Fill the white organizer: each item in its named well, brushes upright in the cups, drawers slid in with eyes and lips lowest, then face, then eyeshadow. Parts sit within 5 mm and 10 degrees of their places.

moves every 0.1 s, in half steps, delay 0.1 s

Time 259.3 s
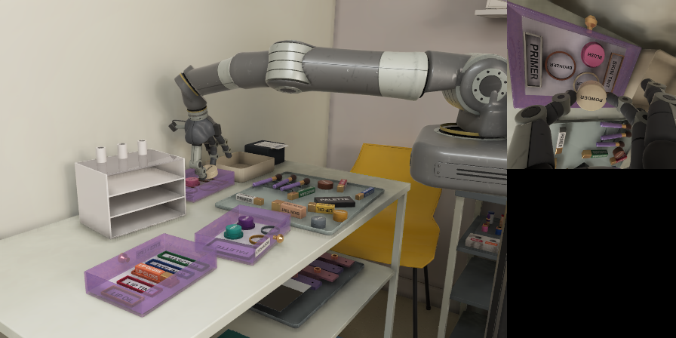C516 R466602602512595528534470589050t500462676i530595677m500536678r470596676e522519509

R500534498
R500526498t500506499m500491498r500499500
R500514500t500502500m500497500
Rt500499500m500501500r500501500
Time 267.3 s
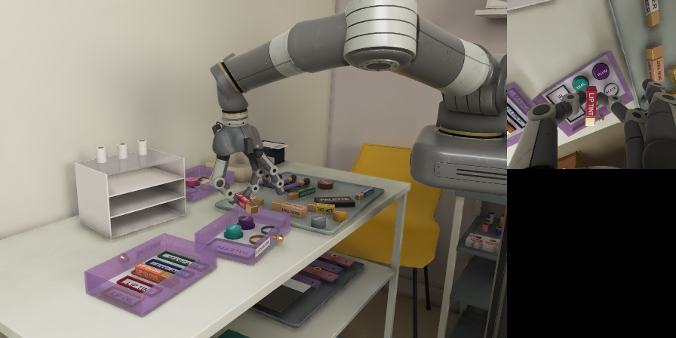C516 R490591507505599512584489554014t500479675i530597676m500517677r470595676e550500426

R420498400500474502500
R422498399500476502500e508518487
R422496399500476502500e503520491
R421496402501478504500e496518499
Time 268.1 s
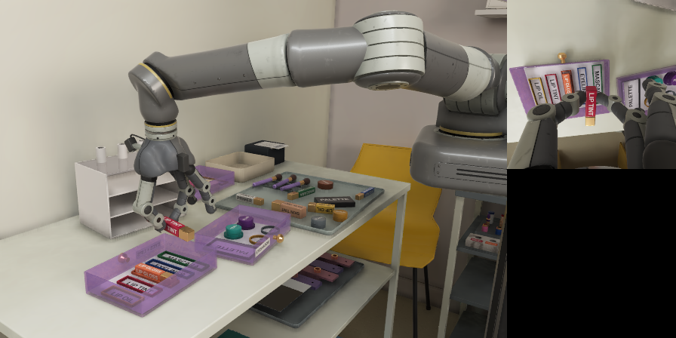C516 R452590461499599515559489580014t500479675i530597676m500517677r470595676e548510426

R449512436498488502500
R464516457499492504500
R480512479
R490504491
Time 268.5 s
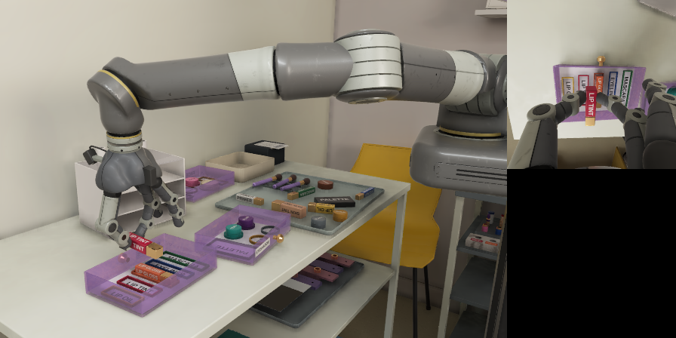C516 R444593450497599515554489584014t500479675i530597676m500517677r470595676e544514430

R496500499
hold
hold
R500500502
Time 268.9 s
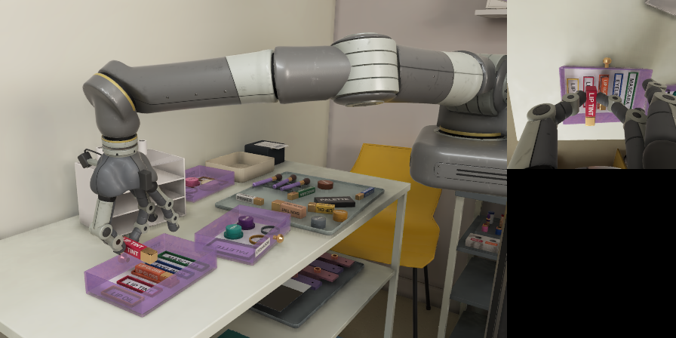C516 R443593450497599514554490584014t500479675i530597676m500517677r470595676e543514431

hold
hold
hold
R502520502500500502500
R502540502501502506500
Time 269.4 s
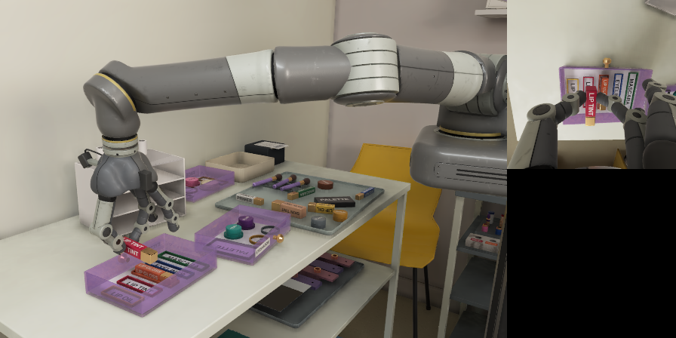C516 R444597450496599514554490584014t500479675i530597676m500517677r470595676e544515430

R502552502
R502550502
R500542502500500502500
R500532500
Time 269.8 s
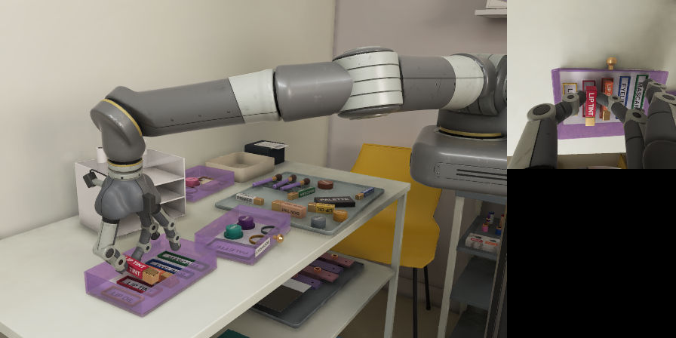C516 R444606450494599515555491583014t500479675i530597676m500517677r470595676e544520429

R504516497
R504506497t500509497m500487496
Rt500503499m500496499
Rt500499500m500501500
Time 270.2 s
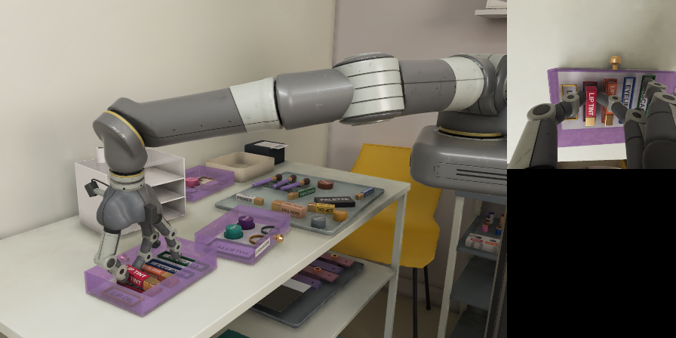C516 R444608450494599515555491583016t500479675i530597676m500518678r470595676e545521428

R500500502t500498500m500502500
Rt500498500m500501499
hold
hold
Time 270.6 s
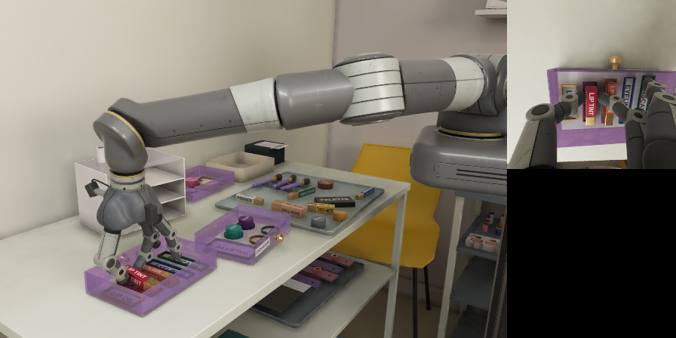C516 R444608450494599515555491583019t500477675i530597676m500520677r470595676e545521428

hold
R500474500t500496500i500502499m500504500r500502499
R505450503500502500500t500488500i500515492m500513501r500515492e509478492
R523442518498508500500i500520487r500517491
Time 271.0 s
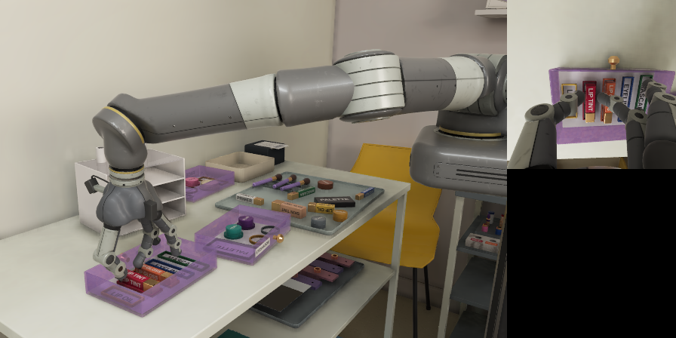C516 R444603450494599515555491583027t500473675i530601674m500524677r470598675e546519427

R547450537496516501500i500519487r500516490
R570462555492522501500i500514489m500504500r500515489
R589476568492526501500i500510492m500502500r500513490
R598488577490532502500r500509493e544464470
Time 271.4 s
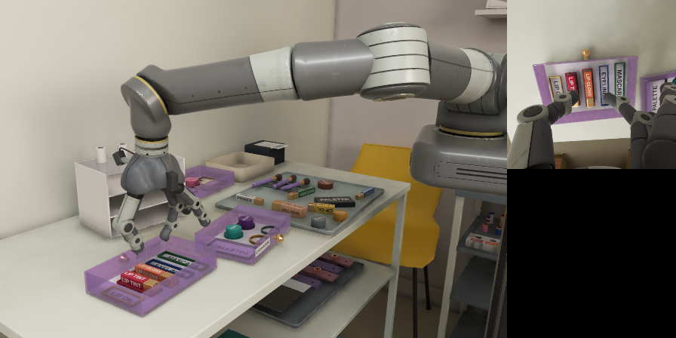C516 R461594463493599509570498572044t500465675i530622659m500533678r470620660e554508420

R602494578490536500500i500503497r500506496e535474478
R603498582489540498500
R603498582489540498500i500501499
R603500584487542496500
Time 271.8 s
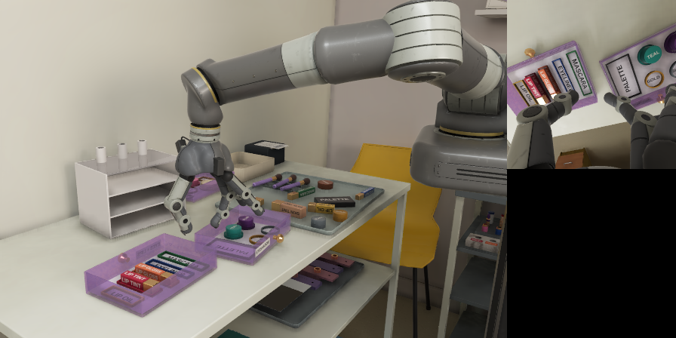C516 R484594480495600502588504548045t500465675i530624657m500533678r470625657e561501417

R603500582487544496500e496474511
R603500582489544496500e490476516
R603500582489542494500e480472526
R603500584488542492500e467474536
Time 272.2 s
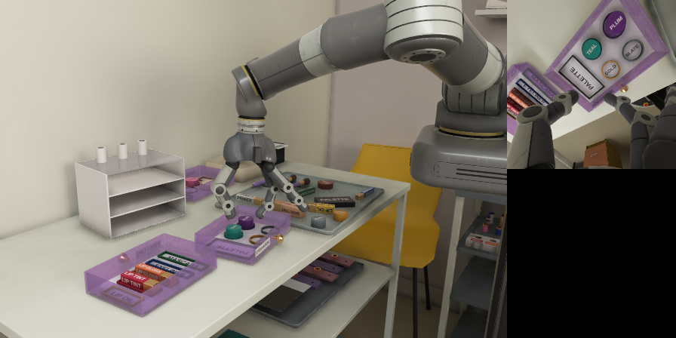C516 R504594495496600495598505521045t500465675i530625657m500533678r470624657e559495421

R603500584488540492500e459474547
R603502584489538494500e452478555
R601504582491536493500
R598508579492532491500
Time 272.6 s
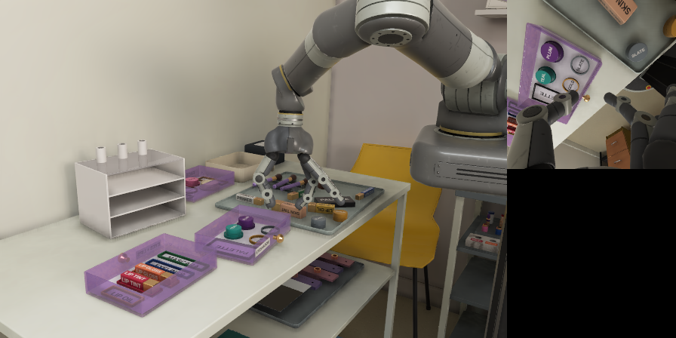C516 R527594513497599487600502491045t500465675i530625657m500533678r470624657e549489432

R591512572492528491500
R568518555495520495500
R545522537497512496500
R525516518499506496500
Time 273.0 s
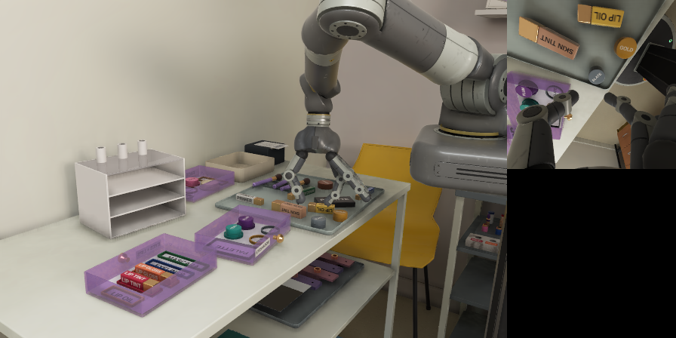C516 R543598525498598483597498475045t500465675i530625657m500533678r470624657e539488447

R512508508500504498500
R503504504
hold
hold
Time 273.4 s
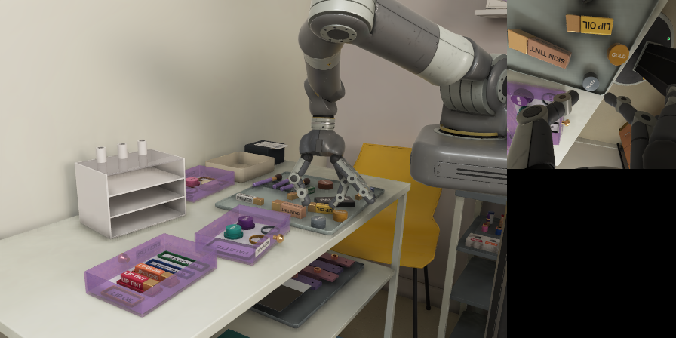C516 R544599526498598482596497473045t500465675i530625657m500533678r470624657e537489449

hold
hold
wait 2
R498524502
R499548504500498500500
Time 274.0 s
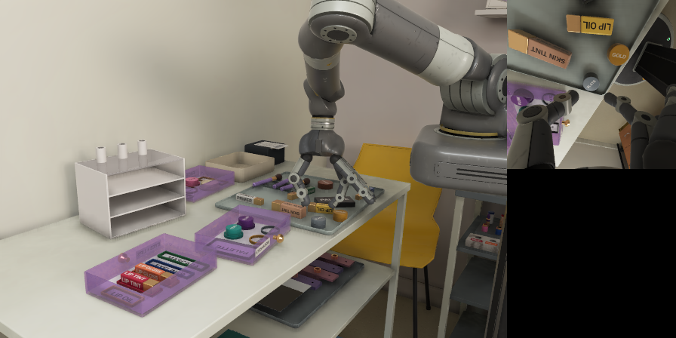C516 R544603526499598482596497474045t500465675i530625657m500533678r470624657e537491449

R499550504
R500538502t500503500m500497500
R502522500t500504500m500496500
R500508500m500496500
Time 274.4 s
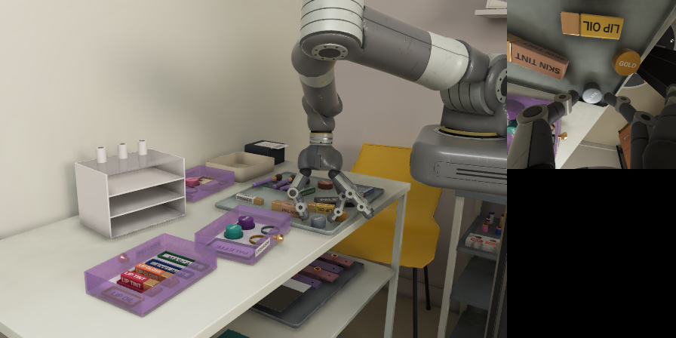C516 R544610527499598482597497474041t500467675i530625657m500531678r470624657e533497452

Rt500504500m500496500
R500500500t500504500m500496500
Rm500496500
Rt500500501m500498499
R500496500t500503499i500496503m500494498r500497502e501504496
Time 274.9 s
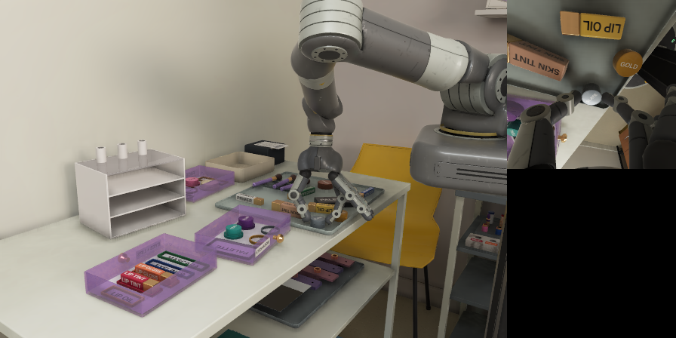C516 R544610527499598482597497474035t500469676i530624657m500528678r470624657e533497451

R498478498500498498500t500506498i500493506m500489497r500493506
R491460497499494496500t500507498i500493506r500493506
R468450491499484494500t500508498i500492506m500489497r500492506
R445452485498472490500i500492506r500492506
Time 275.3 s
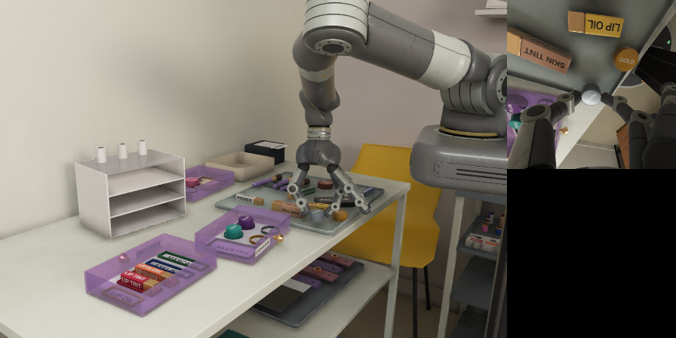C516 R541602526502598482598494480033t500470675i530617663m500527677r470617663e536492449

R421462477498462486500i500492506r500492506
R404474471499456484500i500492505r500492505
R402484470499458484500i500492505r500492505
R412492472502462486500i500492505r500493504e497516494
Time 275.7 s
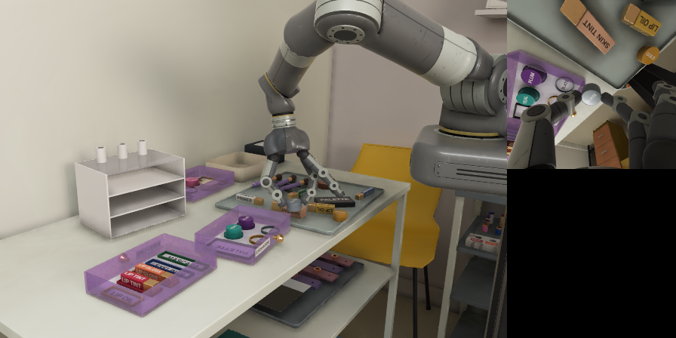C516 R522596520519597485598482511033t500471675i530607670m500527677r470607670e539490445

R436500478501474492500i500492505r500492504e495520495
R459508485499484496500i500492504
R479508493i500495502r500494503
R490504500500498500500i500497501r500494503
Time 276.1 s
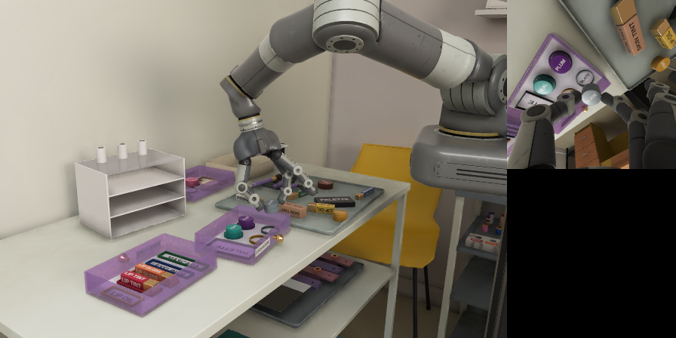C516 R511597517526596488594477525033t500471675i530598675m500527677r470599674e538494445

Ri500497501
R500500500
hold
R500500500
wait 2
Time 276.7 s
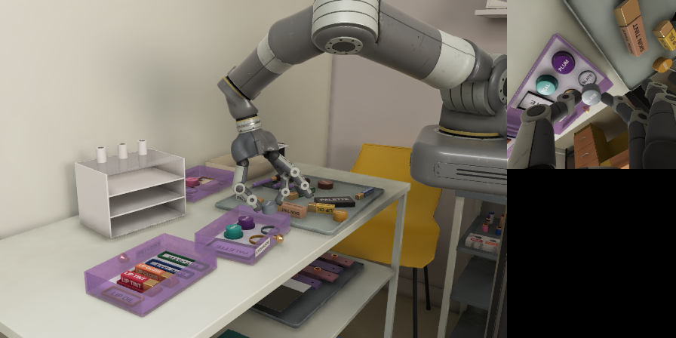C516 R511597517526596489594477525033t500471675i530595676m500527677r470595676e538494445

hold
R498514500496500490500
R496528501495502483500
R496538503498502486500
R500540500
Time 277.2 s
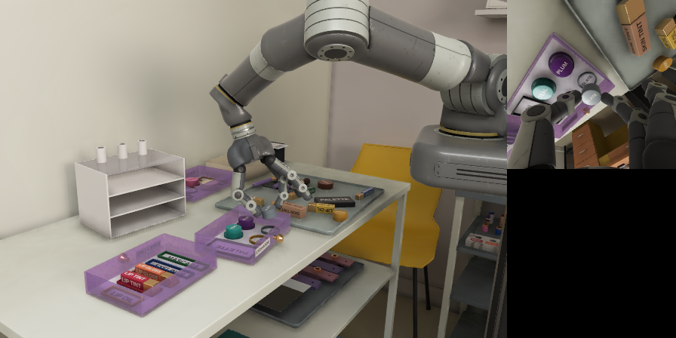C516 R510602517534593486592470524033t500471675i530595676m500527677r470595677e534499449

R502534498
R500524500t500506498m500492498
R498514502t500502500m500497500
Rt500499500m500501500
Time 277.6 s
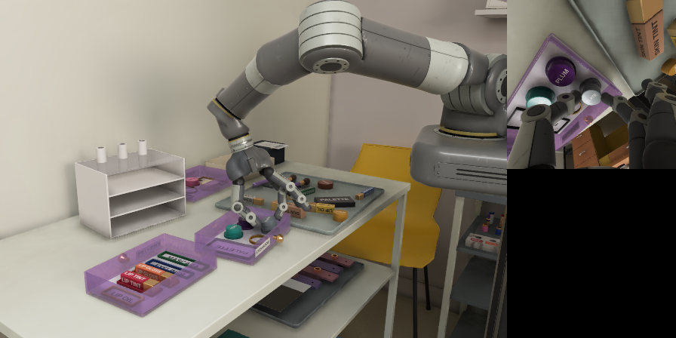C516 R511608517534593486592469524033t500470675i530595676m500527678r470595677e533503449

Rt500498500m500502500
Rt500497500m500502500
hold
Ri500502499m500501500r500502499
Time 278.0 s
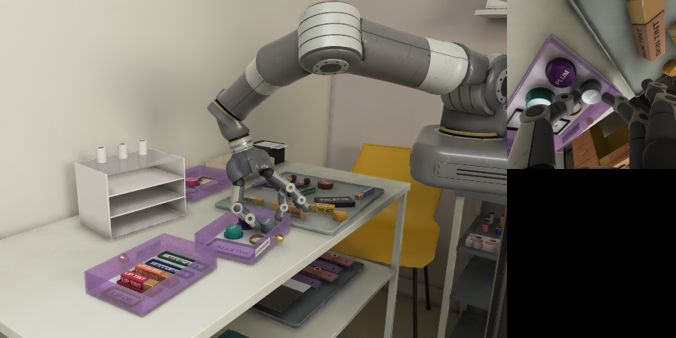C516 R511608517534593486592470524038t500468676i530595676m500529678r470595677e533503449

R500496500t500499500i500515492m500502500r500516492
R500478500t500499500i500517491r500520488
R502458502t500497500i500516490m500503500r500520487
R511446506498502502500i500515489m500503500r500514489
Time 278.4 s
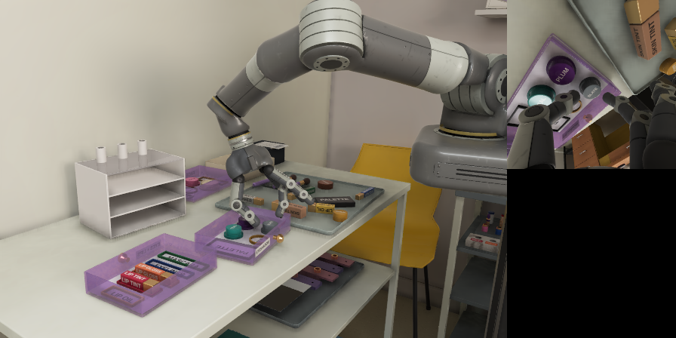C516 R511603517534593486592470524041t500466676i530611668m500531678r470613667e534499449

R524444512497506505500i500513490r500511491
R553454524495510507500i500509493r500507494
R579468537494512511500i500505496e509456517
R599482546492516513500
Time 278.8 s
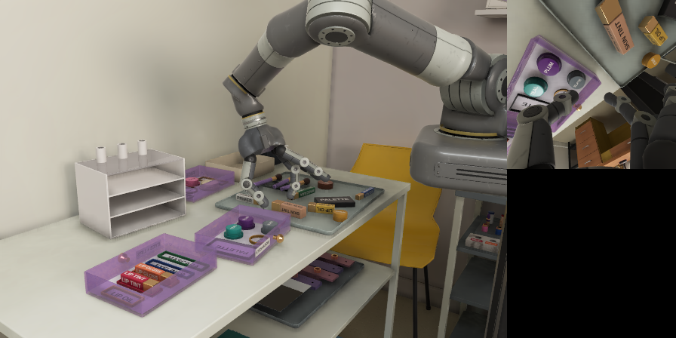C516 R521593522527594481595477519046t500464676i530623658m500534678r470623658e537488451

R606490549490520516500r500501499
R608498551489520516500
R608504551488520514500
R601514546490518512500
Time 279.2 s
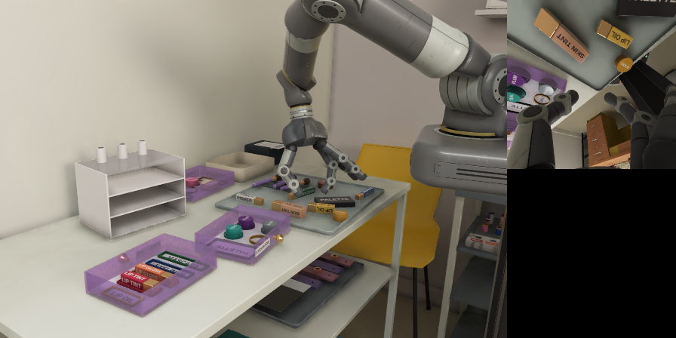C516 R547593534509595469600492504046t500464676i530624657m500534678r470624657e535478467

R590522542493514509500
R564528530495510507500e480512574
R535530516497506505500
R515522506
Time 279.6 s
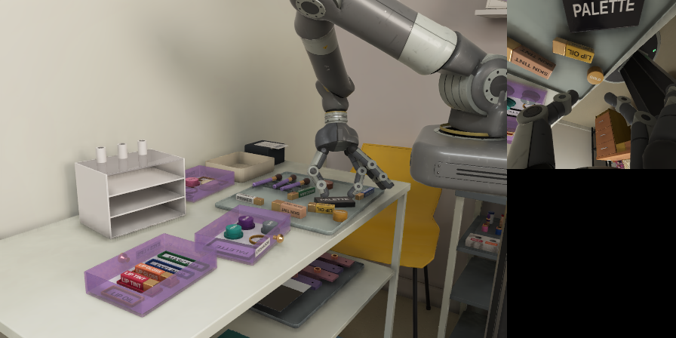C516 R559599539502594465600497497046t500464676i530624657m500534678r470624657e531479485

R506510501
R502502502
R500500500500502500500
R500500500
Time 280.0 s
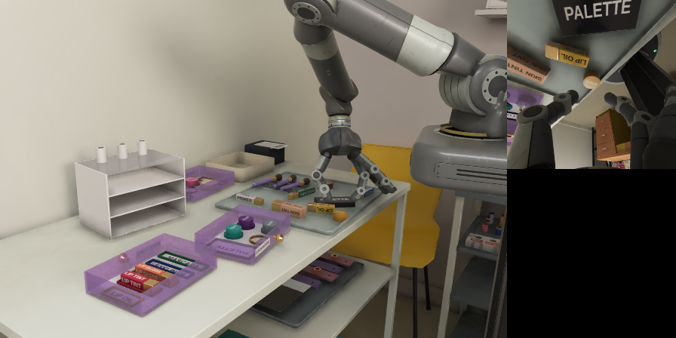C516 R560600539502594465600497496046t500464676i530624657m500534678r470624657e531480486

hold
hold
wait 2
R498524502m500499500
R498546502502498498500
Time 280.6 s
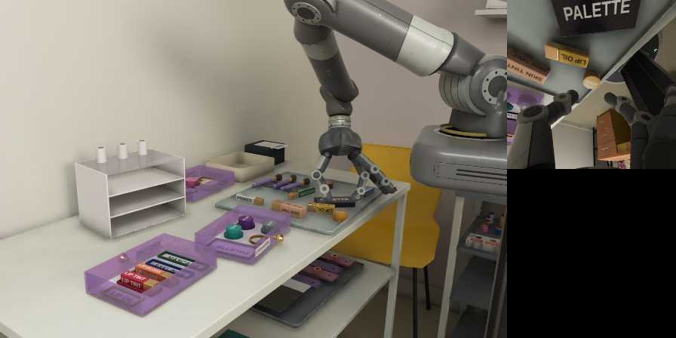C516 R560603539502594465600497497046t500464676i530624657m500533678r470624657e530482487

R498546502
R500534500t500504500m500496500
R502520500t500505500m500495500
R500508500m500495500
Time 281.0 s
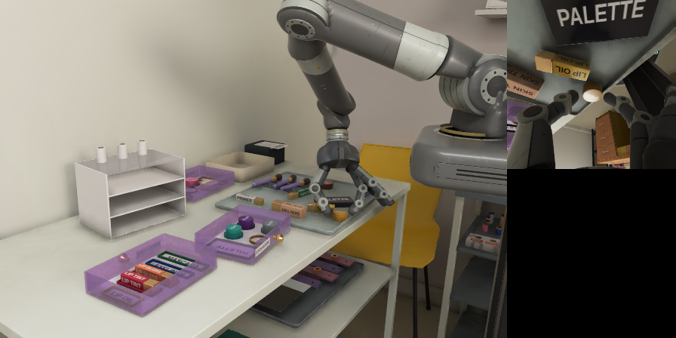C516 R560610539503594466600496497040t500467676i530624657m500530678r470624657e527488488

Rt500505500m500495500
Rt500505500m500500499
Rt500505500m500500499
Rt500501500m500495499
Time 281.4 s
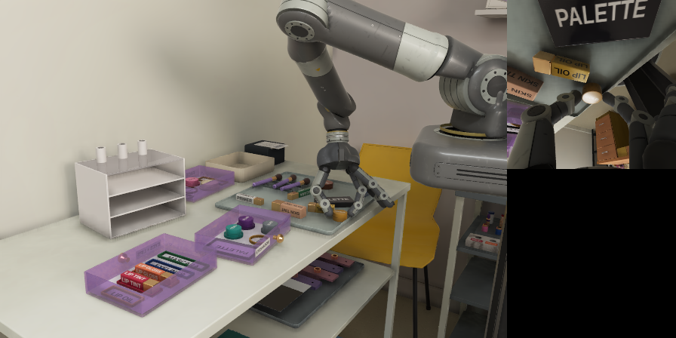C516 R560610539503594466600496497036t500471676i530624657m500531678r470624657e527488488

R500496500t500502499i500496503m500490498r500496504
R498476498500496500500t500501499i500493506m500491498r500493506
R488456492500488500500t500502499i500492506r500493506
R465452475499472496500t500504499i500492506m500494499r500492506
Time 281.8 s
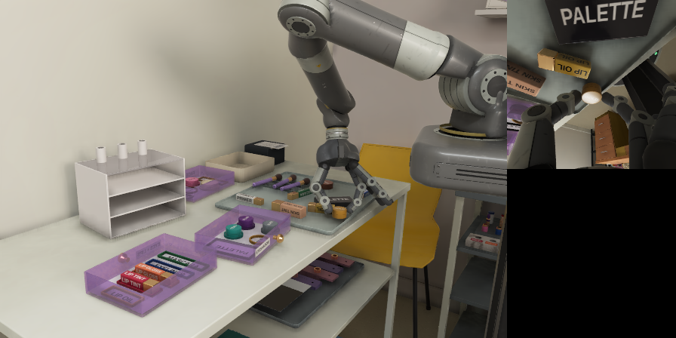C516 R559605539504594466600496501034t500470676i530618662m500528678r470619662e529484485

R442458459501458494500i500492506r500492506
R424468448501446494500t500506499i500493505m500493499r500492506e530482402
R420476445501438492500t500506498i500492505m500492498r500492505
R422484444503436491500t500507498i500492505m500490497r500492505
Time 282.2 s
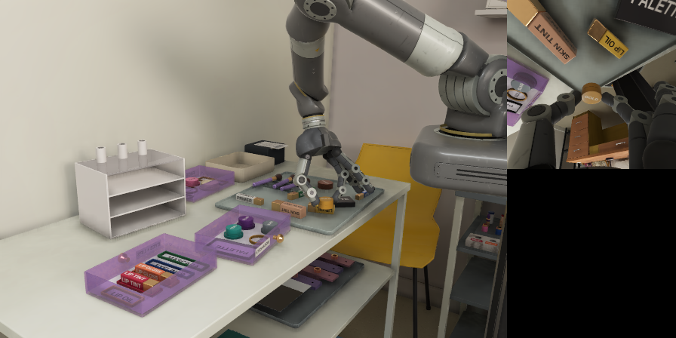C516 R542597527524594474589490545034t500471676i530608669m500528678r470608669e535479465

R424488444505436493500i500492505m500489497r500493504
R426492444505436495500i500492505m500490497r500492504
R426494445505436495500i500492504m500489497r500493504
R426494444505436495500t500508498m500488497r500494503
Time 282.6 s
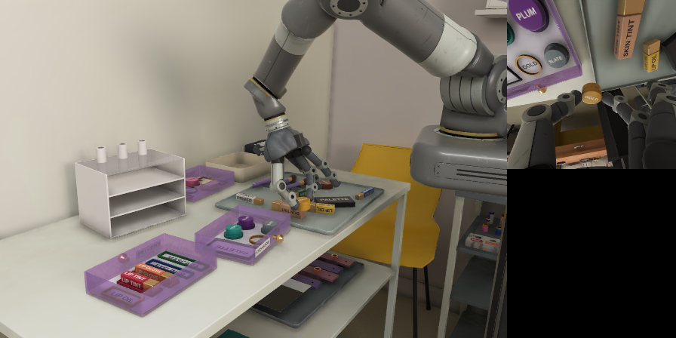C516 R525595516537593493556483581033t500471676i530599675m500528678r470600674e543479449

R423496442506436497500i500496502r500494503
R421498440506440497500i500497501r500496501e526518447
R423502442506446499500r500497501
R442508455504460499500
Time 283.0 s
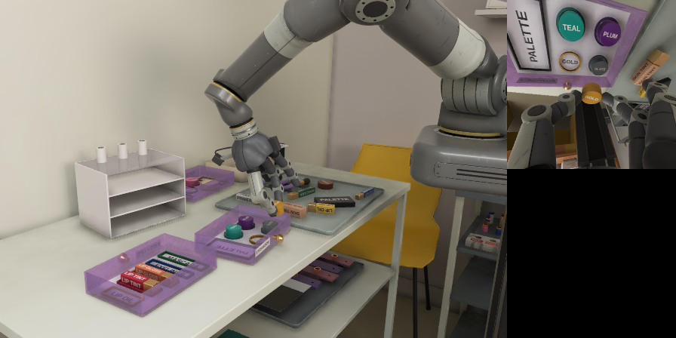C516 R509595503537592514516478596033t500471676i530595676m500528678r470595676e548483438

R463512472504476501500
R480510487502490502500
R493506493500496500500t500505499m500492498
Rt500503499i500504498m500495499r500504498
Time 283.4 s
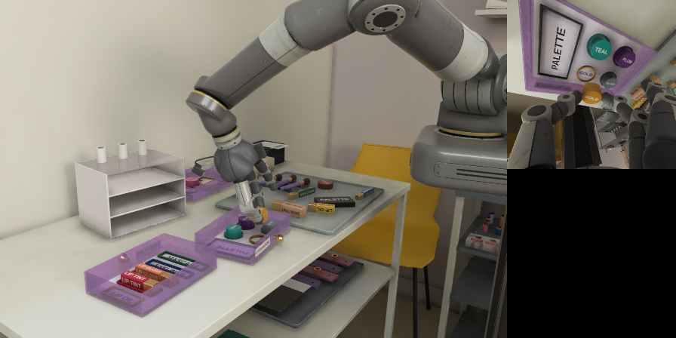C516 R505597500536591519508477597033t500471676i530595676m500528678r470595676e549485436

Ri500508497r500507497
Ri500509496r500509496
Ri500507496r500508496
hold
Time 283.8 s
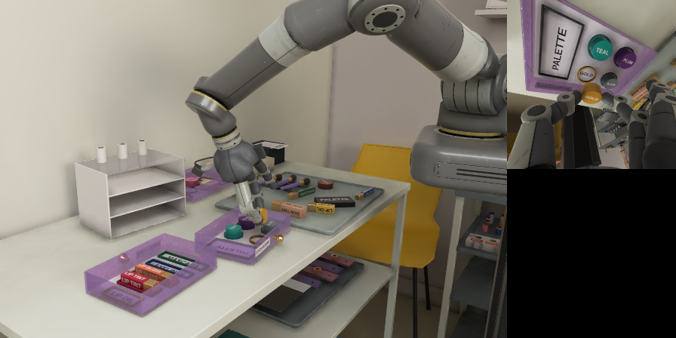C516 R505597501536591519508477597034t500471676i530603672m500528678r470603672e549485436

Ri500503498r500504498
hold
hold
R500518500
R500534500500502498500
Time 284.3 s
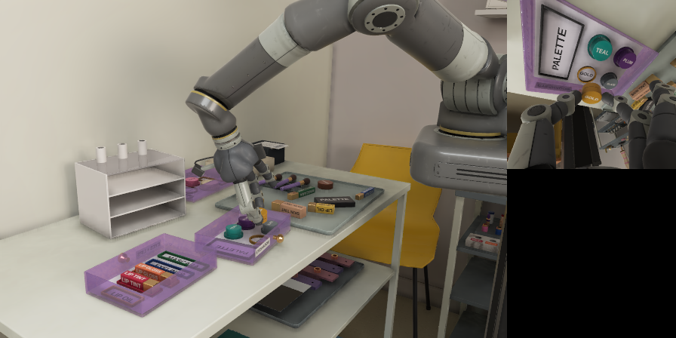C516 R505598501536591518508477597034t500471676i530606670m500528678r470607670e548486436

R498544500501502496500
R498542500
R502536500
R502524500t500503499i500501500m500496499r500500499
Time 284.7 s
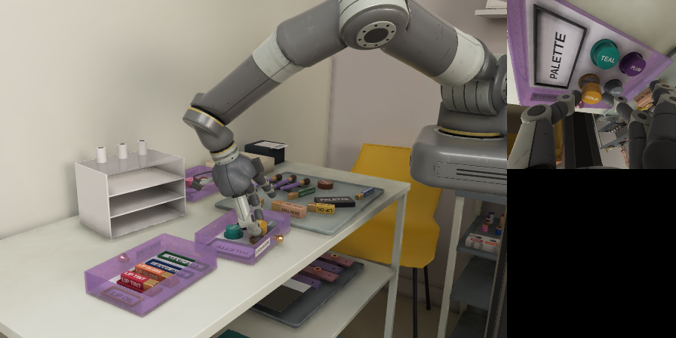C516 R505606501538590519509476597034t500471676i530606670m500528678r470607670e545493436

R500514500t500501500m500499500r500500499
Rt500499500i500499500m500501500r500501500
Rt500498500i500499500m500502500r500501500
R500500500t500496500m500503500
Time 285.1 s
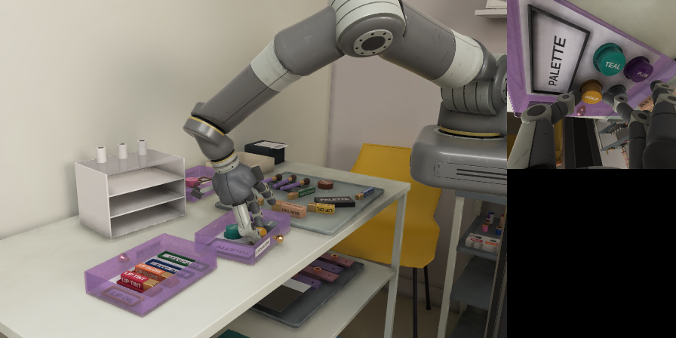C516 R505609501538591519509476597037t500470676i530605671m500530679r470608670e544494436

Rm500503500
Ri500505497r500505497
R500496500t500498500i500508495r500507495
R500476500t500498500
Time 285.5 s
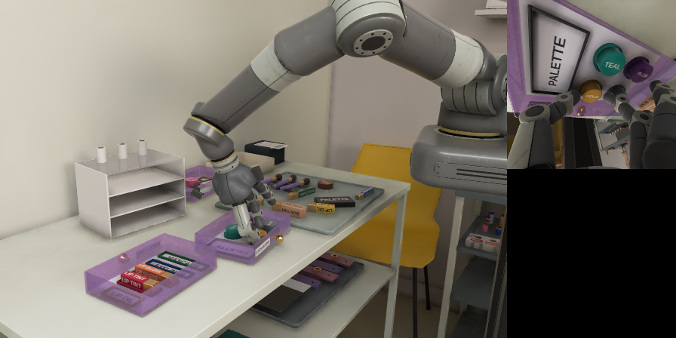C516 R504609501538591519509476597042t500467676i530610668m500532679r470611668e544494436

R502452502t500495500i500506496m500503499r500505496
R508440513503508504500t500492500i500508494m500507499r500508494e518466497
R515442530505518505500i500509493r500508493e514472500
R530454560510530509500t500495500i500508494m500505500r500507494
